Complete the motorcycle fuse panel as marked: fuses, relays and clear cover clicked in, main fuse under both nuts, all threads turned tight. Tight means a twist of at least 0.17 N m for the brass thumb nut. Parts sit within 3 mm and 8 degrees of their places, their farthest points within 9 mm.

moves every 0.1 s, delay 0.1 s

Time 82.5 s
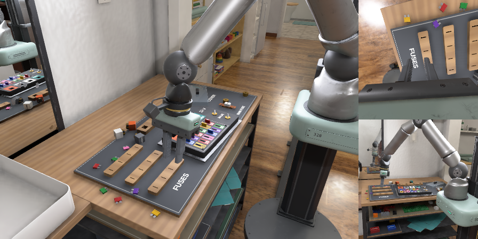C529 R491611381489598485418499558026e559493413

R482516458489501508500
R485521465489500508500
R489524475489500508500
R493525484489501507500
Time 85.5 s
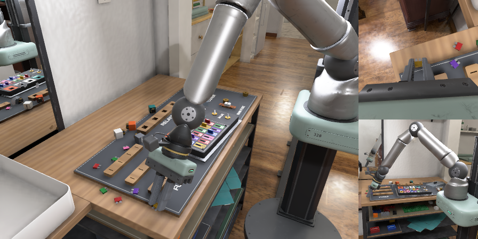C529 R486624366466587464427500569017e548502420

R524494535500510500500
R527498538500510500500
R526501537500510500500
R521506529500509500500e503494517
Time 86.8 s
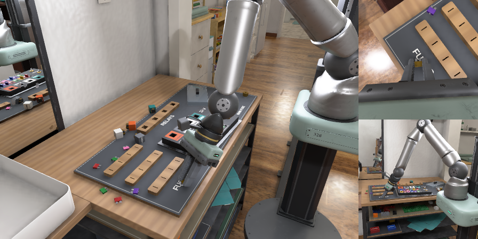C529 R500629385457586473447500585017e549498434

R500501500500500500509
hold
R500501500
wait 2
R500499500498500503500
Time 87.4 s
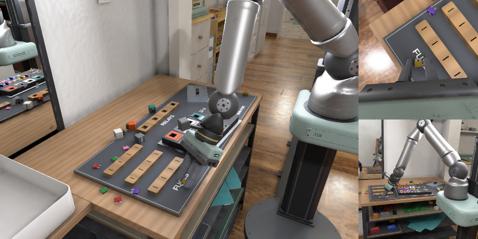C529 R500629385457586473447500585026e549498434

R500498500495500508500
R500496501493500512500
R501495501491500514500
R502497501490500515500
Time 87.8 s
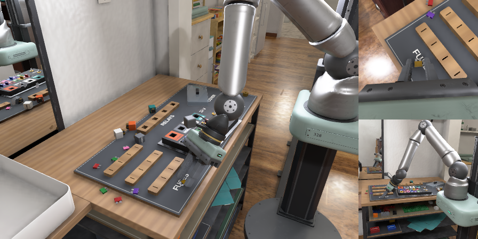C529 R500628385444575466447500585026e544504447

R502499501490499515500
R502500501491499513500
R501501501493500510500
R500501500496500506500
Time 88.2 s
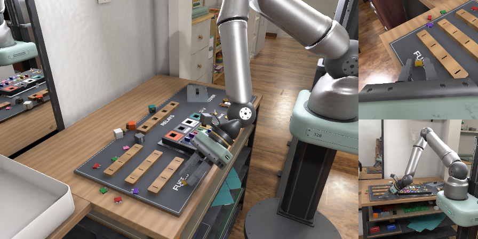C529 R501628386431558457447500585026e538516457

hold
hold
R500502501
R501504501
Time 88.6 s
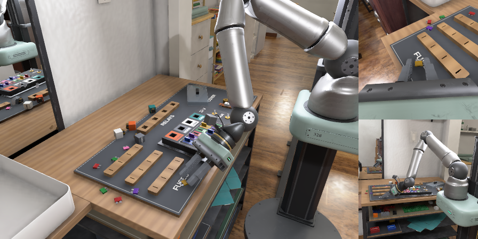C529 R501628386430556456447500585026e537517458

R501503501
hold
hold
R499501500
R498501499
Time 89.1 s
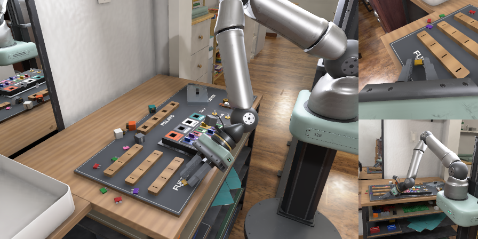C529 R501628386430556456447500585026e537518458

hold
hold
hold
R500501500500500500474
hold
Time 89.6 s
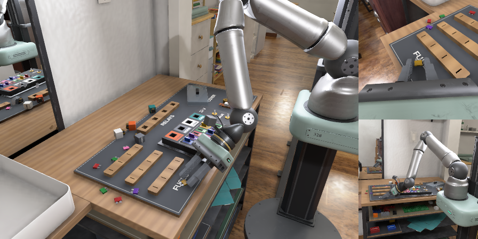C529 R501628386430556456447500585026e536518458

hold
hold
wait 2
R500494500503499496500
R500487501507498492500
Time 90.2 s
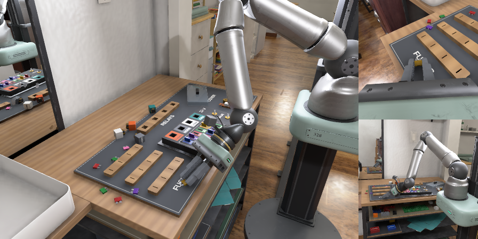C529 R501628386430557456446500584017e538515457

R501479502510497489500
R501475505512497487500
R503475508512496486500
R504479512512496486500
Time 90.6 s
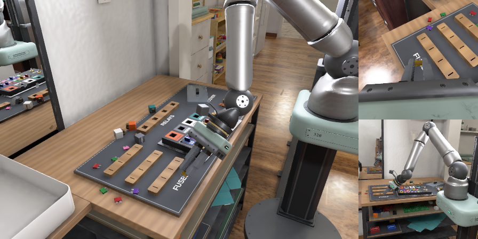C529 R501619388443574463442497582017e553494449

R505487516513496486500
R506493517513496486500
R506496518512496486500
R506498518513495487500
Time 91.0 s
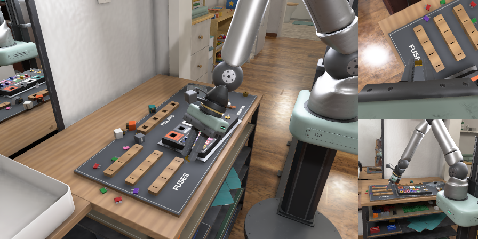C529 R504613396466591477436495576017e567483432

R506500518513495487500e512499459
R506501519514496487500e505504469
R505501521514496487500e501507474
R506501519514496487500e497509477
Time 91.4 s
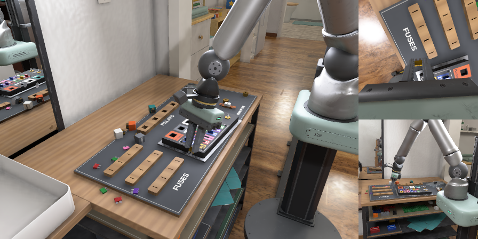C529 R506613403483598492430494571017e570484417

R506501519514496487500
R506501520514495487500
R506501519514495487500
R505501518514496488500
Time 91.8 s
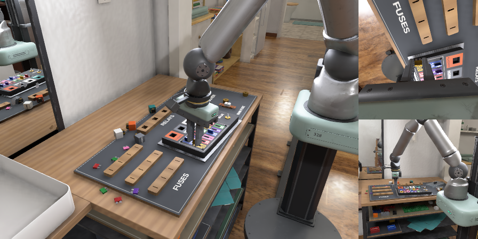C529 R509613412503599512424495565017e567488409

R505501516514496488500
R504502514514496488500
R503506510514496488500
R502511506513496488500
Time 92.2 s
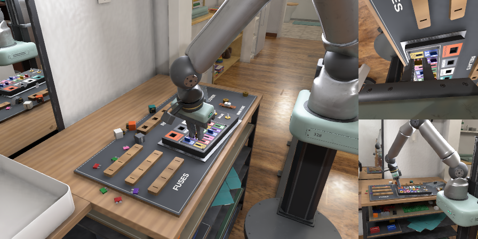C529 R511614418520592533419496559017e562497401

R501513503510496491500
R500511501507497494500
R500506500504499497500
hold
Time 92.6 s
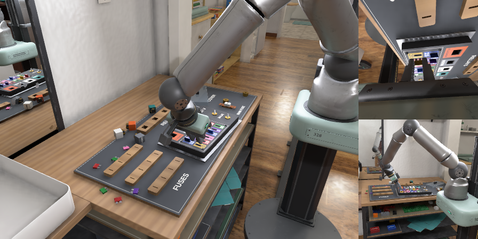C529 R511619419529583547416499555017e557505395

hold
hold
R500503499
R500505499
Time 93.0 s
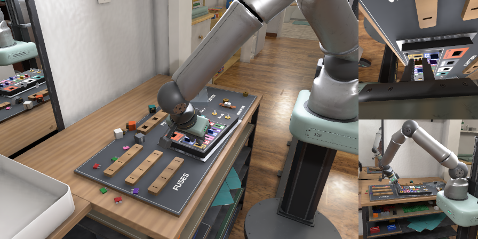C529 R511619419530583547416498555017e557505395

R499505500
R499505500
R500507500
R500509500
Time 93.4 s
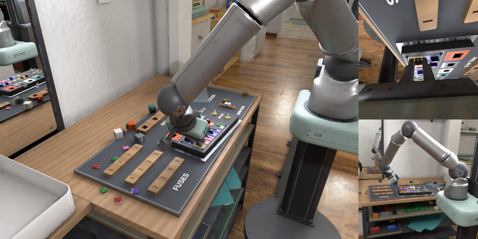C529 R511621419530583548416499555017e556507395

R500512500
R500513500
R500511500
R500510500
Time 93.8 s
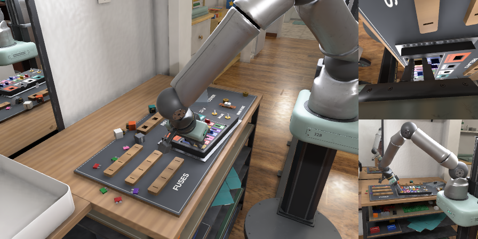C529 R511622419530582548416499555017e555508394

R500505500e499498504
R500501500
R500500500
hold
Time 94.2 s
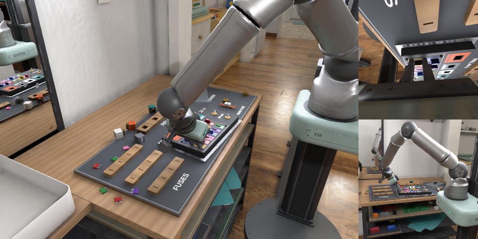C529 R511622419530583548416498555017e555507395

hold
R500500500500500500510
R500500500500500500504
hold
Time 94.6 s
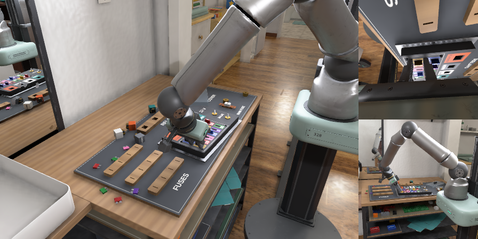C529 R511622420529583547416498555021e555507395

R501500499
hold
hold
hold
R500492500496498499500
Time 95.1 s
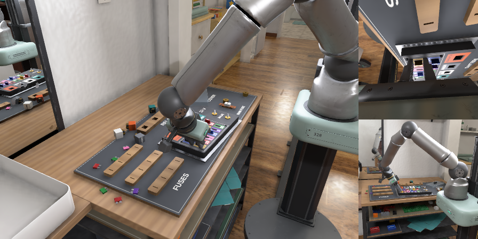C529 R511622419530583547416498555021e555507395

R499485500491495499500
R495480497487493498500
R491479491485492497505
R484485485484492498500
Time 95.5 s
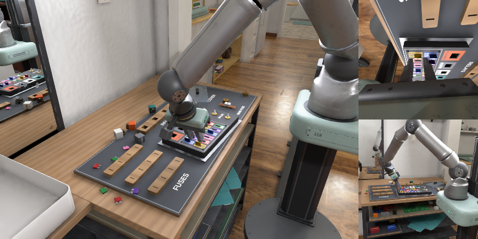C529 R508613417528591532411512544026e558498404

R478492480484491499500
R473497474485491499500
R469499470484491499500
R467501469484490500500
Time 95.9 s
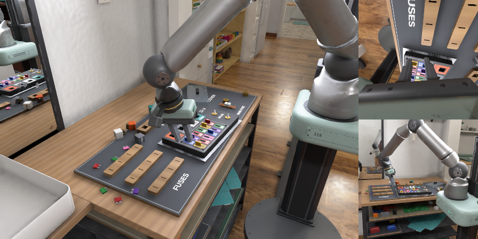C529 R498611406526595516407521529026e553500410

R467501469484490501500e481516513
R467500469484491502500e481517513
R467500470485491502500e481520511
R468501469485490502500e480523509
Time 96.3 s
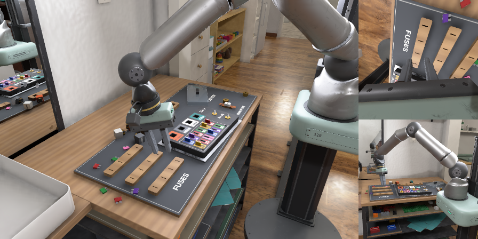C529 R483611393523597497403523509026e544508415

R467502469484490503500
R467504469484491504500
R468508469485491504500
R471515473485491505500
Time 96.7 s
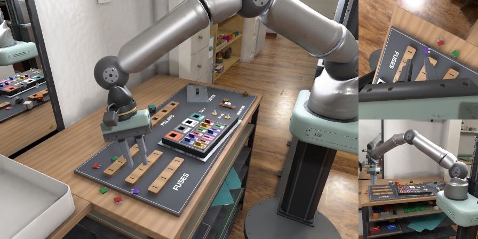C529 R466614377520595475402517487026e535521418

R476521477484491505500
R482524483484491506500
R488525489486491506500
R494519495489493505500
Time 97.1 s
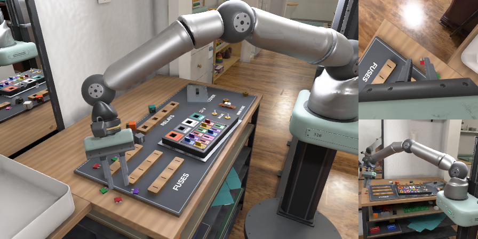C529 R459624371517589457404504471026e529535422

R498513498492496504500
R500506499
R500502500499500501500
R501501500
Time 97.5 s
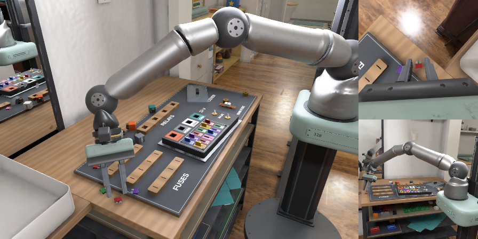C529 R459626371515587453405500469026e528537425

hold
hold
R500504500500498499500
R500509500500497499500
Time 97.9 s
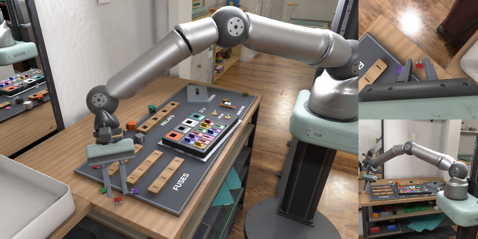C529 R459627371516587453405500468026e528538425

R500512500
R499510500
R500509500
R500506500
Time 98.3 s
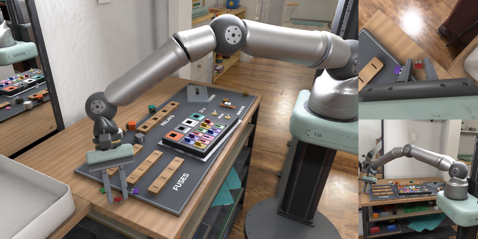C529 R459632371517587453406501466026e527542424

R500502500
hold
hold
R500501500500500500474
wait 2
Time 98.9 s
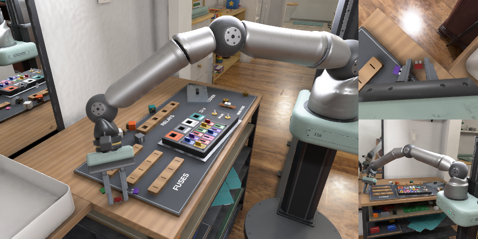C529 R459632371517587453406500466017e527542424

R500501500
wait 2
R500494500500503500500
R501487500500507500500
R509481499501509500500
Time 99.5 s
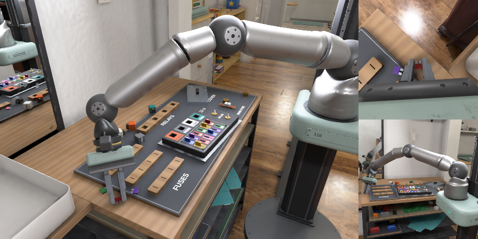C529 R459630371516587452405500469017e528538425

R519481497501511500500
R533486495501512500500
R545494495500512500500
R551498494500512500500
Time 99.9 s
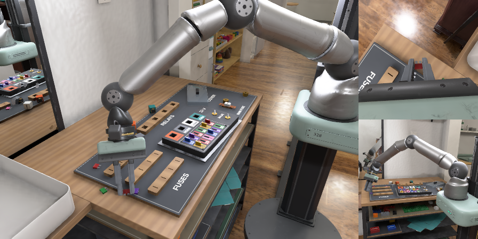C529 R470623369507587451401500486017e536517427

R549501494500512499500e520466507
R538506495500512499500
R525511498499511500500
R513512499499509500500
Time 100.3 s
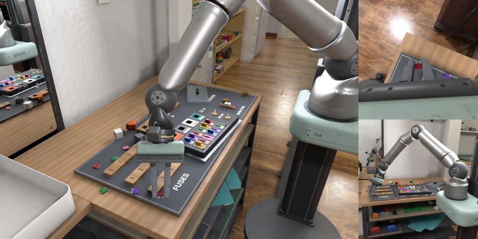C529 R489625367497587450400500505017e542507430

R504511500500506499500
R500509500500503499500
R500506500
hold
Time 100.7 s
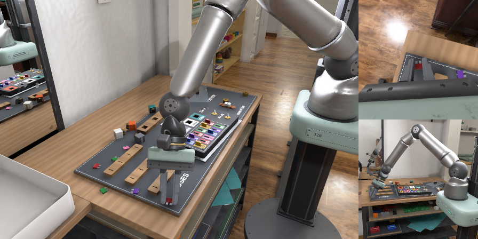C529 R491629367494587450401501513017e541509430

hold
R500501500500500500510
R500501500500500500509
R499501500
